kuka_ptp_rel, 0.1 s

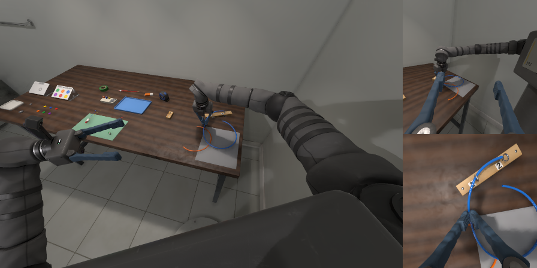R joints 75 24 -88 72 -143 101 46, 647 -171 831, 12 -14 -98, -47 -88 7, 0. L joints 8 32 12 118 -93 102 -83, 406 180 1083, 5 -100 -7, -100 -6 1, 124. Camera 94 -18 1421, 61 -15 -78, -23 -97 0

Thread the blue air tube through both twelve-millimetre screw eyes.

R: PTP_REL {A1 0.04, A2 -0.22, A3 0.31, A4 -0.90, A5 0.45, A6 0.36, A7 0.21}
R: GRIP(0.0)
